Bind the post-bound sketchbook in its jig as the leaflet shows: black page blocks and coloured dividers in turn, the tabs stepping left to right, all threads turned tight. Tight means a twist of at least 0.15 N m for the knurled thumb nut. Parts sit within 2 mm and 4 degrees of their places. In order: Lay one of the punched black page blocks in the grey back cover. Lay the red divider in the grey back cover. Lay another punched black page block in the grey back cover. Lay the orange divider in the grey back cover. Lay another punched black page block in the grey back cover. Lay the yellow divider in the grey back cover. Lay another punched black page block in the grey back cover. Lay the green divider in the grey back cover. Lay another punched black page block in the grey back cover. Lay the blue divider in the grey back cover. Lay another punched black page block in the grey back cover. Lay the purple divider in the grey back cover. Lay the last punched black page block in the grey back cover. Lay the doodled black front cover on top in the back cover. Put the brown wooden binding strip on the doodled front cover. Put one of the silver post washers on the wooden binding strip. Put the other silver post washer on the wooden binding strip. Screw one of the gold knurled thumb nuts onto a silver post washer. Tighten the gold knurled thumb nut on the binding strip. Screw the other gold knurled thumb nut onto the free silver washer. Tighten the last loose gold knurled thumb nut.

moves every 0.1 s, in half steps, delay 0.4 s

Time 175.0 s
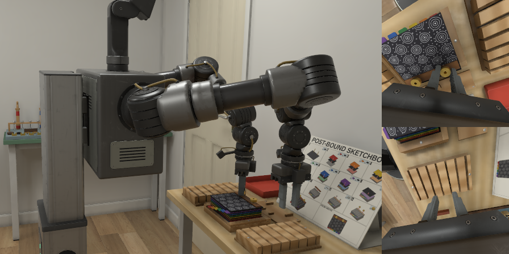C510 R577610531500600500592500540034e570513476 L551623595500600500535500594024e514516630

L499498498499622498500e499494498
L499498498499624498500e500498500
L499498498500624500500
L499498498500614500500
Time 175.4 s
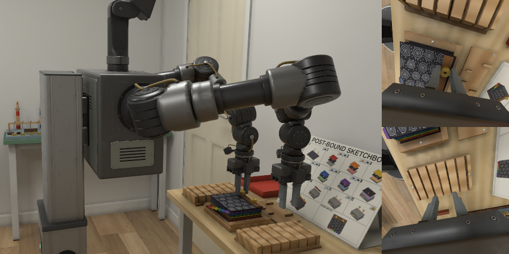C510 R577610531500600500592500540034e570513476 L551623595500600500595500531023e514516630

L499498498500572500500
L497498499500530500500
hold
hold
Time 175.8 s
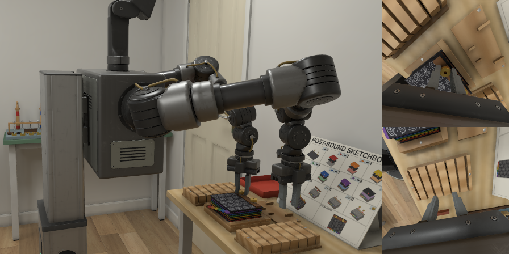C510 R577610531500600500592500540034e570513476 L551623595500600500584500445023e515515629

hold
L499498498500450500510
L499498498500400500500
L499498498500376500500
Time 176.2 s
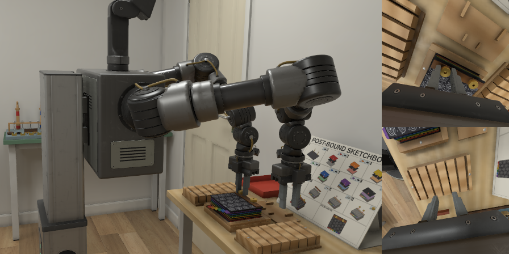C510 R577610531500600500592500540034e570513476 L551623595500600500561500421023e515513627

L499498498500374500500
L499498498500374500500
L500500500500376500500
L501502502500378500500
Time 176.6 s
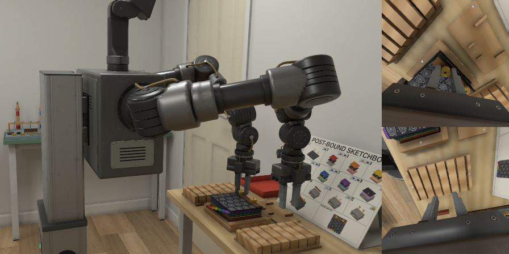C510 R577610531500600500592500540034e570513476 L551623595500600500584500446023e515515629

L501502502500376500500
L498500501500378500500
L498500501500378500500
L500500500500376500500e499516507
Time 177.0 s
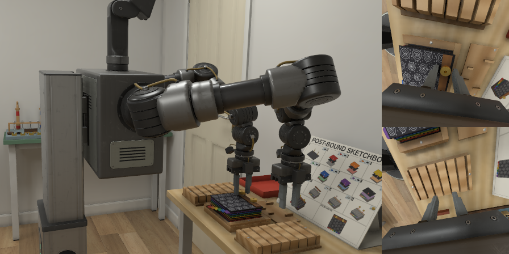C510 R577610531500600501592500540034e570513476 L551622595500600500594500533033e514522633

L500500500500376500500e500504500
L500498500500378500500e500494500
L499500498500378500500e500504500
L500500500500378500500e500500500
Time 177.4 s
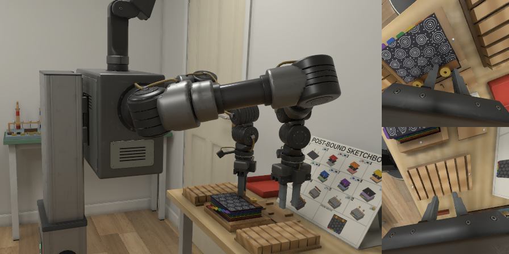C510 R577610531500600501592500540034e570513476 L551623595500600500522500597033e514529637

L500500500499376503500e500506500
L500498500498378501500e500496496
L498500501500376500500e500498500
L500498500500376500500e500496500
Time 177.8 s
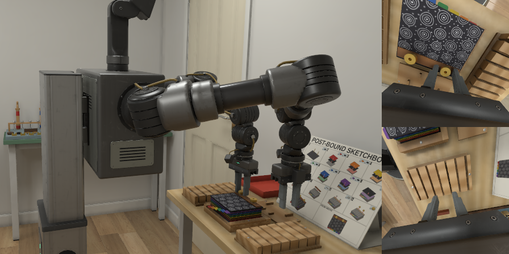C510 R577610531500600500592500540034e570513476 L551623595501600500438500578033e514529637

L500500500499378503500e500506500
L500502500501378502500e501502502
L500500500500378500500e500496500
L500500500500378500500e500498500
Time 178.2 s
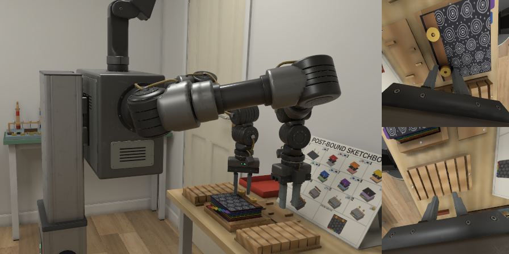C510 R577610531500600501592500540034e570513476 L551622595501600500400501500033e514529637

L498500501500394500480e500494500
L498498501500476500500e500480496
L500498500500566500500
L499500498500614500500e502472486
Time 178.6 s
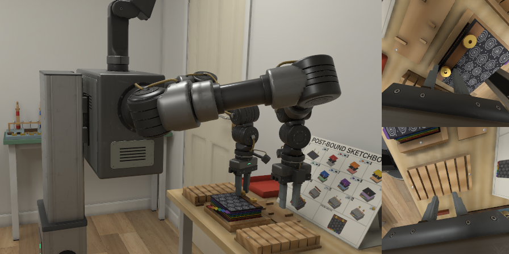C510 R577610531500600500592500540034e570513476 L551623595501600500437500423033e514529637

L500500500500624500500
L500500500500622500500e501464479
L500500500500622500500
L500500500500624500500
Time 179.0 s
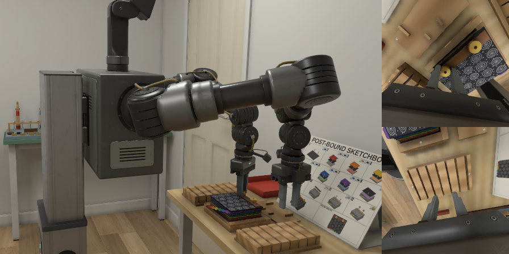C510 R577610531500600500592500540034e570513476 L551623595500600500436500423024e514526636

L500500500501624497500
L500500500501624497500e501486488
L500500500499622498500e500494496
L500500500500622500500e500500500
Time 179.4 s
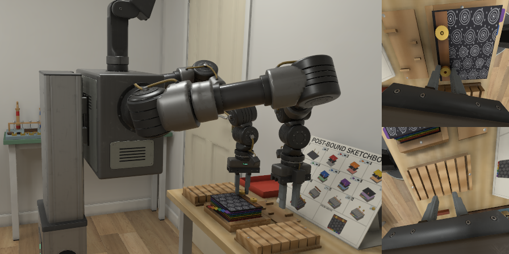C510 R577610531500600500592500540034e570513476 L551623595500600499400500502024e514520632

L500500500499622498500e500502500
L500500500499624498500e500504504
L500500500499624498500
L500500500499622498500e500498500
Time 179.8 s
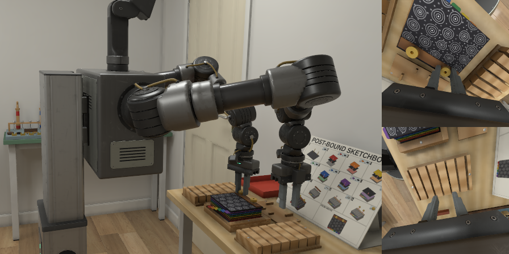C510 R577610531500600500592500540034e570513476 L551623595500600500439500579024e514516630

L500500500499624498500e500506504
L500500500500624500500e499502503
L500500500500624500500e500502500
L500500500499622498500e500500500
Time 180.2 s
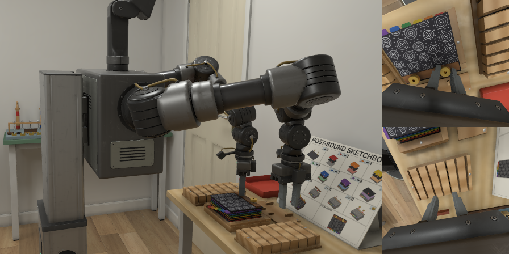C510 R577610531500600500592500540034e570513476 L551623595500600500524500597024e514516630

L500500500499622498500e500498500
L500500500500622500500e500500500
L499500498500624500500
L499500498499624498500
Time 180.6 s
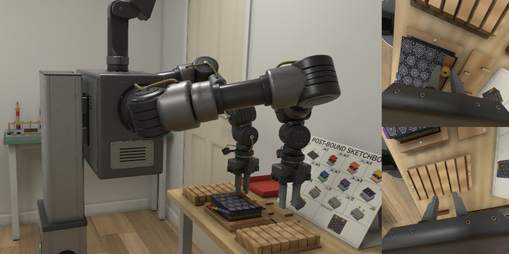C510 R577610531500600500592500540034e570513476 L551623595500600500591500542024e514516630

L499500498499616498500
L499500498500572500500
L500500500500530500500
hold
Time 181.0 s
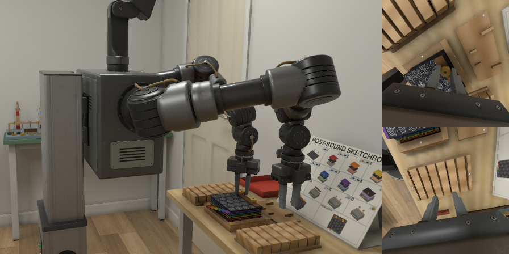C510 R577610531500600500592500540034e570513476 L551623595500600500589500455024e515515629

hold
L500500500500450500510
L500500500500402500500
L500500500500380500500
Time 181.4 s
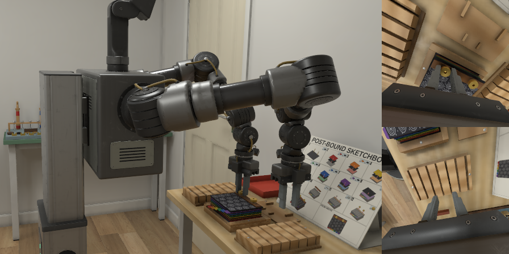C510 R577610531500600500592500540034e570513476 L551623595500600500561500421024e514512626

L500500500500380500500
L500500500500380500500
L500500500500380500500
L498500501501380502500
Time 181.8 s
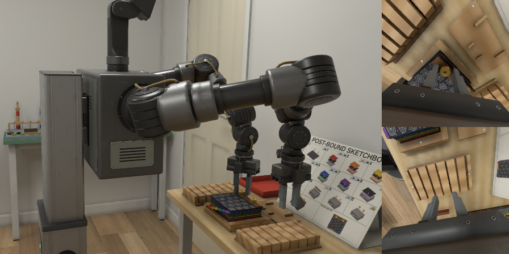C510 R577610531500600500592500540034e570513476 L551623595500600500590500456034e514514628

L500500500501380502500
L500500500500378500500
L498500501500380500500
L500500500500380500500
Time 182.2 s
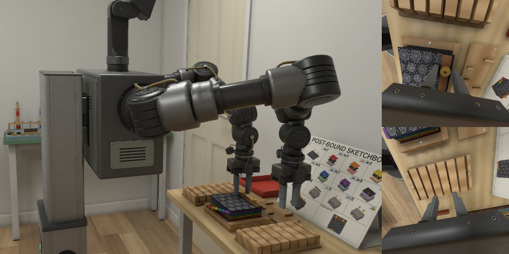C510 R577610531500600501592500540034e570513476 L551623595500600500595500530034e514521633

L499500498500380500500e499518507
L500500500500380500500e500502500
L500500500501380502500e501492497
L500500500501380502500e502500495
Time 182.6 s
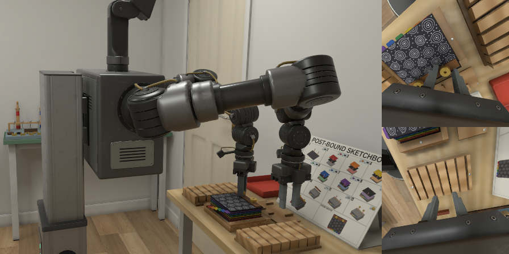C510 R577610531500600501592500540034e570513476 L551623595500600500527500596034e514528636

L500500500500380500500e500502500
L500500500500380500500e500502500
L498500501500380500500e499496503
L500498500500380500500e500502500
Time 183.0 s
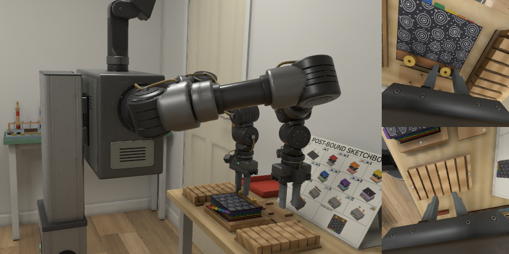C510 R577610531500600501592500540034e570513476 L551623595500600500443500582034e514529637

L500498500500380500500e500498500
L500500500498378501500e499502503
L500500500498380501500e499498503
L500500500499378503500e501496497
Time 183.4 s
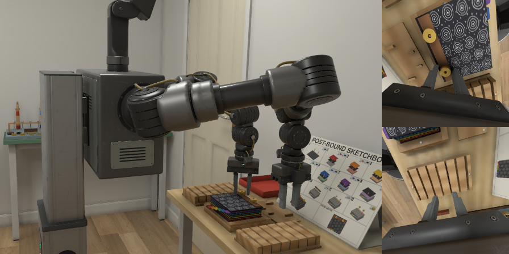C510 R577610531500600500592500540034e570513476 L551623595500600500402500519034e514530637

L500500500501396502480e502494495
L497500499500476500500
L497500499500566500500
L500500500500610500500e501470488
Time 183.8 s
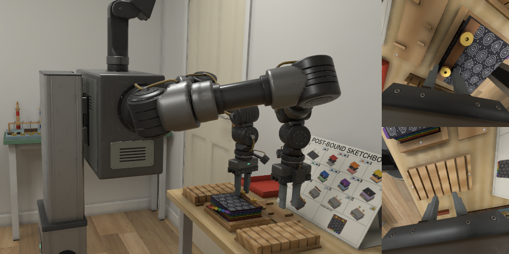C510 R577610531500600500592500540034e570513476 L551623595500600499429500429034e514530637

L500500500500620500500
L500500500500622500500
L500500500499622498500
L500500500499620498500e500466482
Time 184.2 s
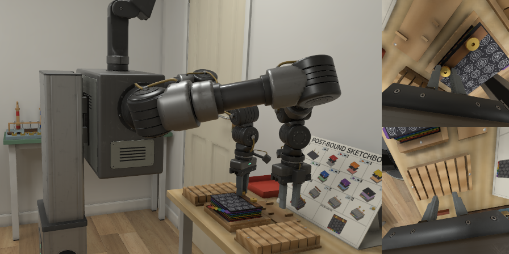C510 R577610531500600500592500540034e570513476 L551623595500600500429500430023e514528636

L500500500501620497500
L500500500501620497500
L500500500499620498500e499488494
L500500500500620500500e499502503
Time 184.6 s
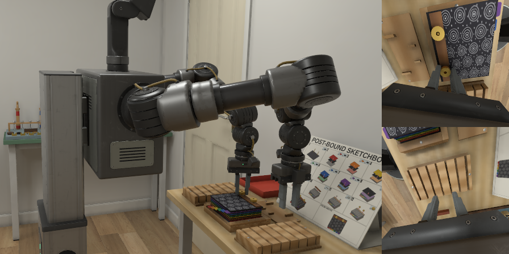C510 R577610531500600500592500540034e570513476 L551623595500600499401500510023e514522633

L500500500499620498500
L500500500499620498500e500498500
L500500500499622498500e500504504
L500500500500620500500e499500503
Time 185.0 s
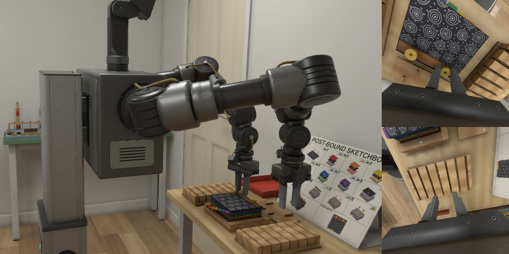C510 R577610531500600501592500540034e570513476 L551623595500600500435500576023e515516630

L500500500499620498500e500500500
L500500500499618498500e501506502
L500498500499620498500e499500503
L500498500500622500500e500500500
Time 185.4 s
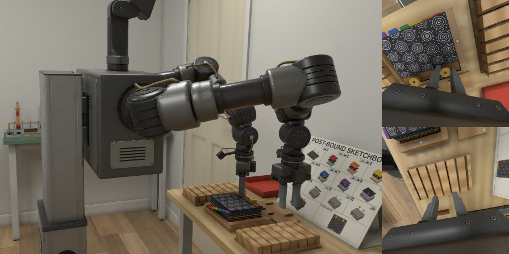C510 R577610531500600501592500540034e570513476 L551623595500600500528500596023e515516630

L500500500500616500500e501500497
L499500498499588498500e500500500
L499498498499556498500
L500500500500528500500
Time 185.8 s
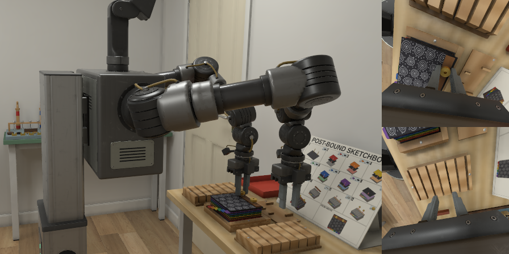C510 R577610531500600500592500540034e570513476 L551623595500600499591500541023e514516630

hold
hold
hold
L500500500500524500500e500504504
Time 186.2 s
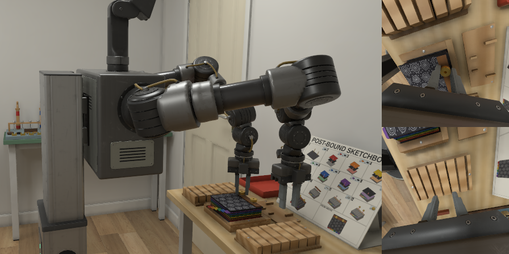C510 R577610531500600500592500540034e570513476 L551623595500600499599500486024e514516630

L500500500500548500500e500510509
L500500500500558500500
L500500500500558500500
L500500500500558500500
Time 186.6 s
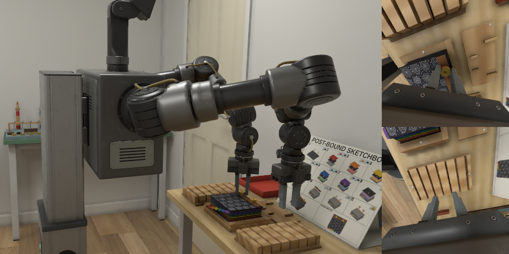C510 R577610531500600500592500540034e570513476 L551623595500600500599500483024e515516629

L500498500500550500500
L500498500500534500500
L500498500499520498500
hold
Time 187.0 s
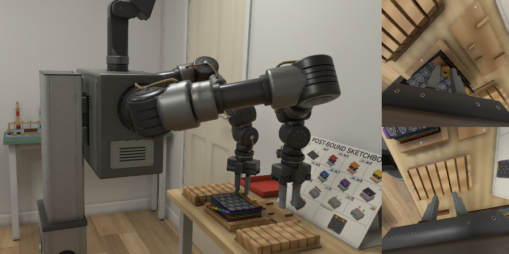C510 R577610531500600500592500540034e570513476 L551623595500600500584500445024e515516629

hold
hold
L500500500500500500500
L500500500500500500511
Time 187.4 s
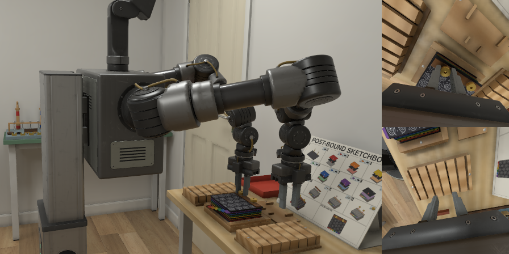C510 R577610531500600500592500540034e570513476 L551623595500600499569499428023e515514628

hold
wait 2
L498498501
L498490501
L497482504500498500500
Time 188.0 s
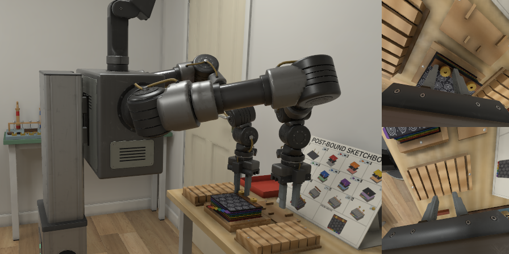C510 R577610531500600500592500540034e570513476 L551623595500600499569499428034e515514628

L487472515500492500500
L474464530500486500535
L460462552500476500500
L446464568500466500500
L437466578500460500500
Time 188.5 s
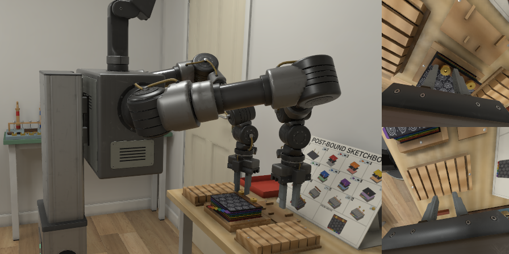C510 R577610531500600500592500540034e570513476 L551621595500600499569499428034e514513629

L433468582501460502500
L433470582501460502500
L434470580501458502500e432492591
L436470576499460503500e427496589
